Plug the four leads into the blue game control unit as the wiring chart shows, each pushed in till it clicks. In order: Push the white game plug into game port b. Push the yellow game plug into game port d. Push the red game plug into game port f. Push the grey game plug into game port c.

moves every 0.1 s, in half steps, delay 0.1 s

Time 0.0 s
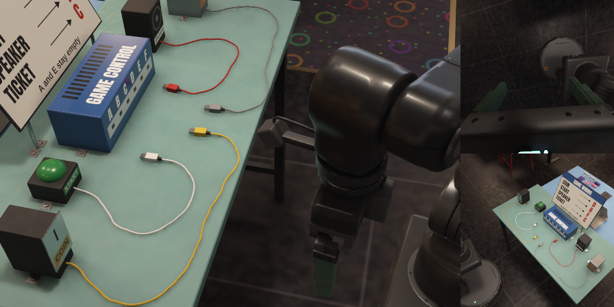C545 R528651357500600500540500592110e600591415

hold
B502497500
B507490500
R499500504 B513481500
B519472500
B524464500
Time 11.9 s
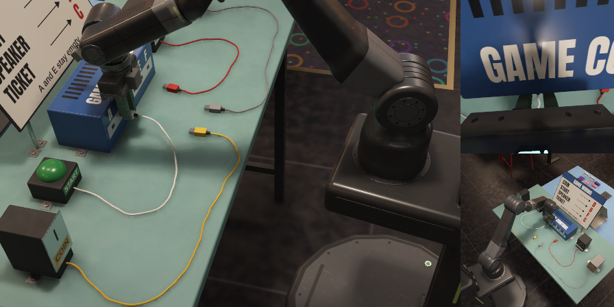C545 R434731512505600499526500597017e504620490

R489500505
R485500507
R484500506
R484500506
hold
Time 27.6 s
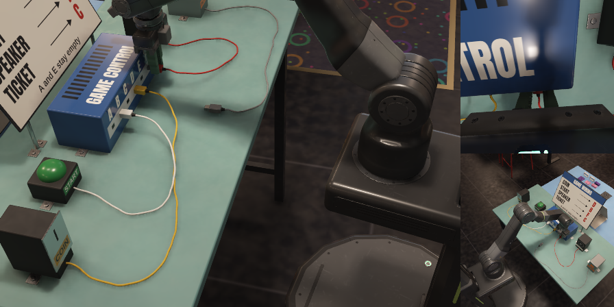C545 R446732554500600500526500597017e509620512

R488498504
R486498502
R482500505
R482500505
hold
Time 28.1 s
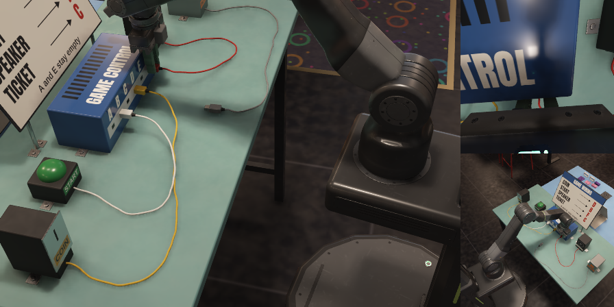C545 R443732555501600500526500597017e507622512

hold
R492500501
R497500500
R501500498
R504498498
hold
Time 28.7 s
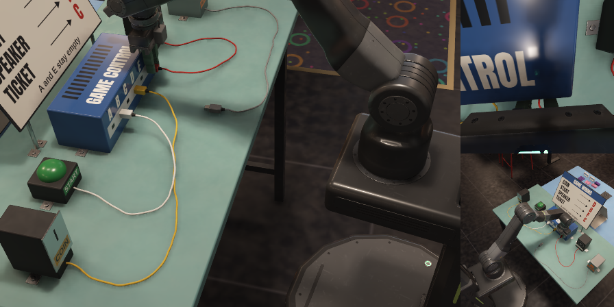C545 R443732555501600500526500597017e507622512

hold
R503498500499500502519
hold
R503498500500500500500
hold
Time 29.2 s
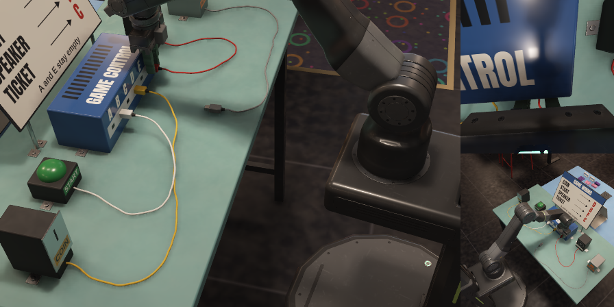C545 R444732555500600500526500597032e508621512

R502496497
R508480496
R520464489500500500510
R547460472
R572468450500498500500
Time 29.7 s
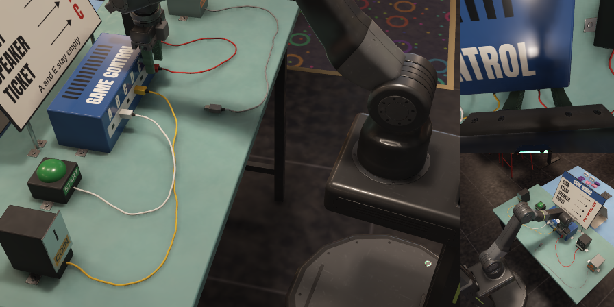C545 R445728554500600500526500597046e511618511

R584480437500496500500
R587494432500494500500
R587504432500494500500
R585510435500496500500
R575516443498494499500
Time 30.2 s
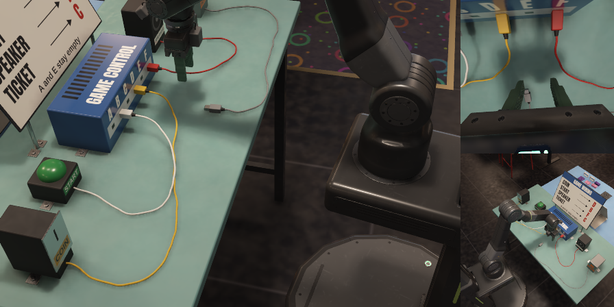C545 R468724537499600500522500598046e528604501

R562516453
R543514469500496500500
R527508482
R511504491
hold
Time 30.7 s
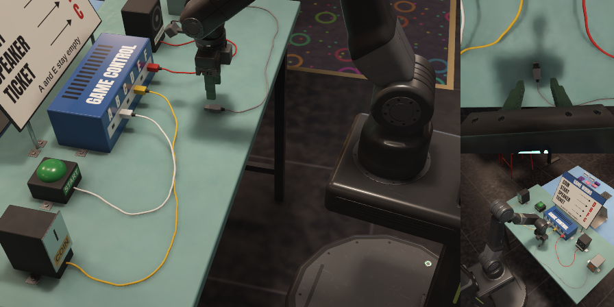C545 R482728526499600500518500598046e536600496

hold
R503498500
R503502500
R500510500
R499524502
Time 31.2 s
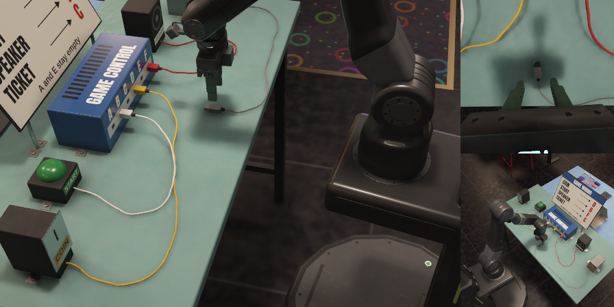C545 R483729526499600500518500598046e536600495

R499538502
R499548502
R499544502
R502534501
R503522500500502500500
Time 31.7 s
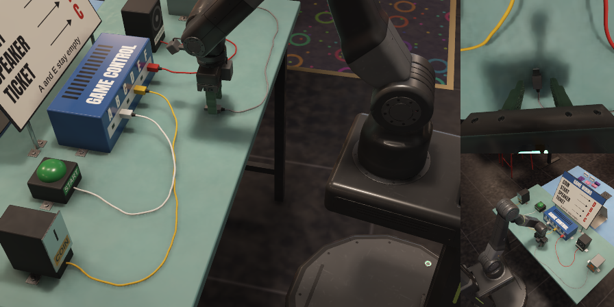C545 R482740527499600500518500598046e527604498

R501512498500500500460
R501504498500500500460
R503502500500500500460
hold
hold
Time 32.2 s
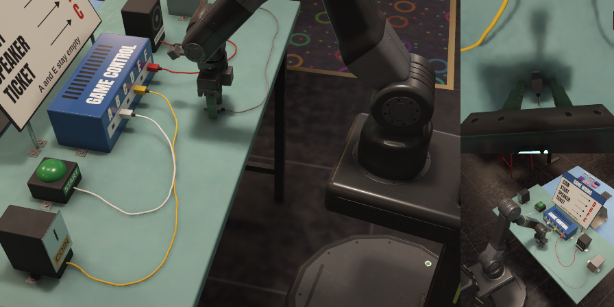C545 R482743526500600500519500598042e524606499

R500498500500500500469
hold
R503498500
hold
hold
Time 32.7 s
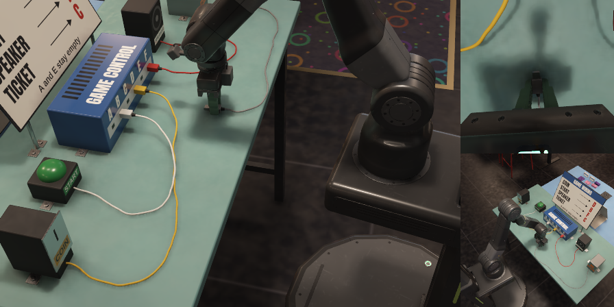C545 R482742526500600500519500598017e524606499

R501496498
R501482498
R500464500
R490440498500502500500
R470426494500504500500
R443440487500504500500
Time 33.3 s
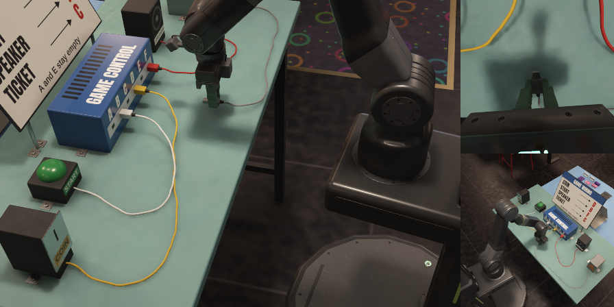C545 R481735526500600500519500598017e530603497

R419464482
R406486480500504500500
R403498481500504500500
R408508484500504500500
R415516492
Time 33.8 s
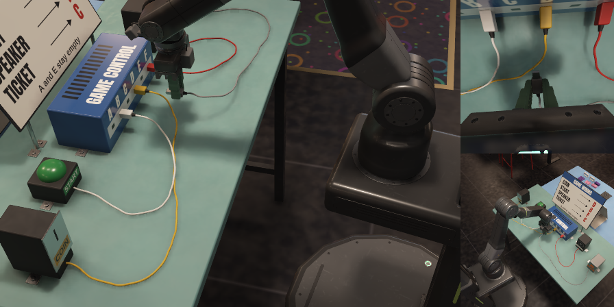C545 R459726522500600500523500597017e523606494

R431520498499504502500
R448520505
R467516506
R482510505
R493504503
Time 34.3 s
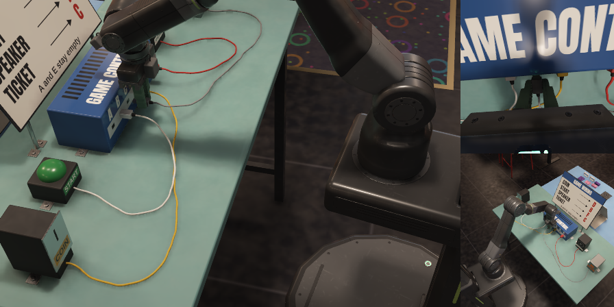C545 R441731521501600500525500597017e509616495

hold
hold
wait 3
R504498501
hold
hold
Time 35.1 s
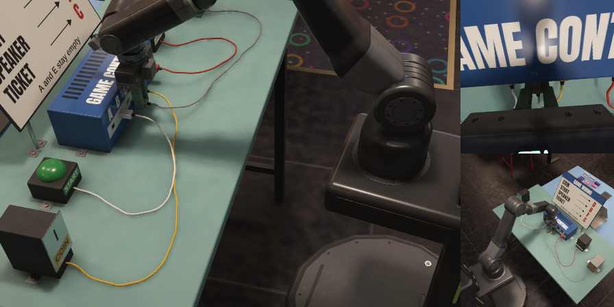C545 R440732521500600500525500597017e509617495

hold
R499498502502502501500
R494498501
R492498501500500503500
R492500501
R493500503
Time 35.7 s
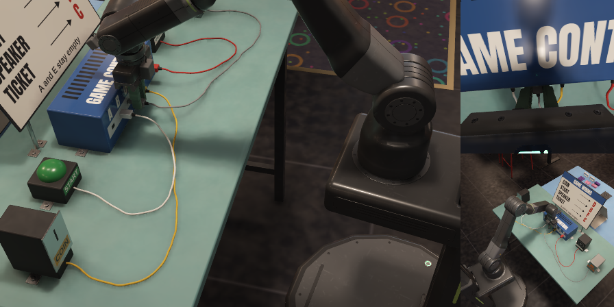C545 R438732522499600500526500597017e508617495

R492498504
R489496505
R488496504
R488496504
R487496505
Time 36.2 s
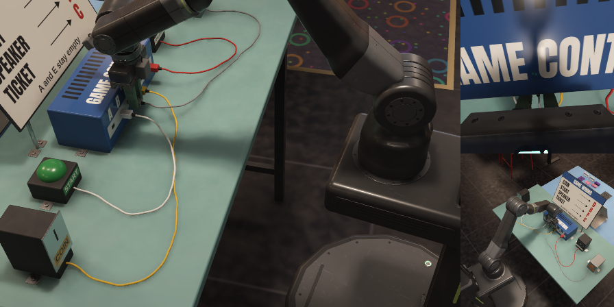C545 R436732522500600500526500597017e506618495

R484498506
R484498506
hold
R493498503
R499498502
R503498500
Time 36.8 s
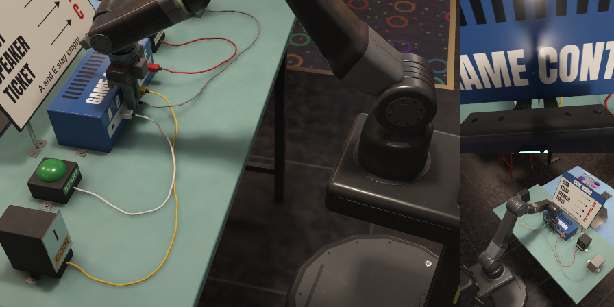C545 R435732523500600500526500597017e505620496

R506496499
hold
R506496499
hold
hold
R503498500
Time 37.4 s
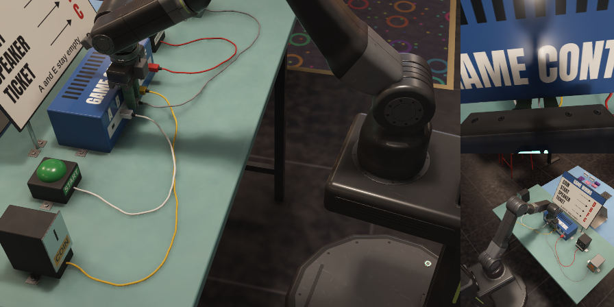C545 R435732523499600500526500597017e506619495

hold
hold
hold
R503498500
hold
hold
hold
R503498500500500500519
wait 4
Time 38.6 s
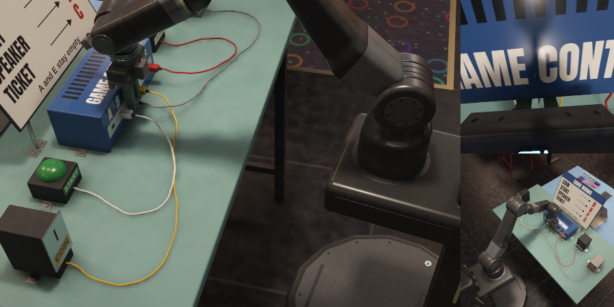C545 R435732523499600500526500597025e506619495

hold
hold
R506484499
R514464498500500500540
R532444493500500500540
R551428487500500500540
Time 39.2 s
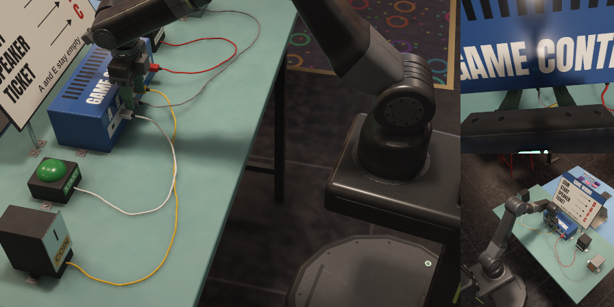C545 R437728522499600501526500597068e508617495

R571424479500500500534
R581436479
R577450481
R569460482
R549472486
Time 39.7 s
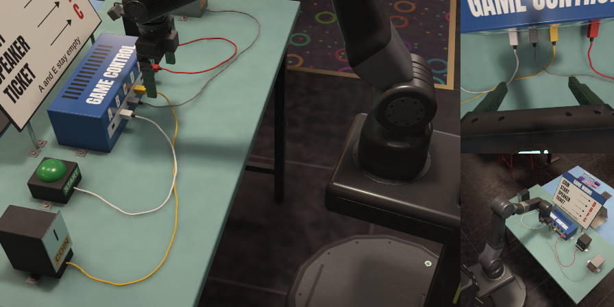C545 R456710517499600501526500597110e529602491

R531482490
R516492494
hold
R502498501
R502498501
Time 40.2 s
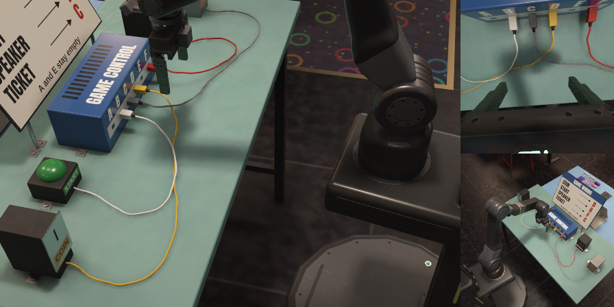C545 R462707515499600501526500597110e537599489

hold
hold
hold
hold
hold
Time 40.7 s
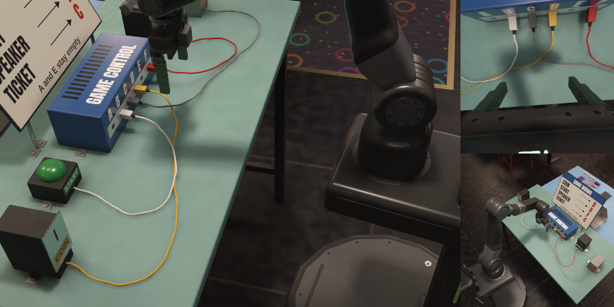C545 R462707515499600501526500597110e537599489

hold
hold
hold
hold
hold
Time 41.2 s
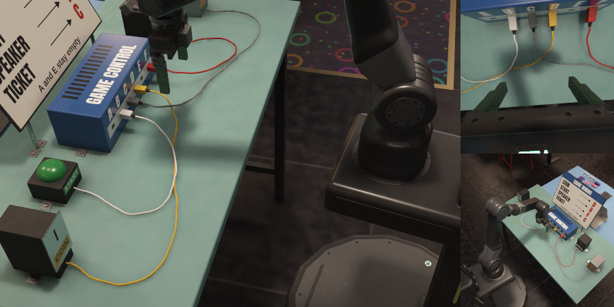C545 R462707515499600501526500597110e537599489

done
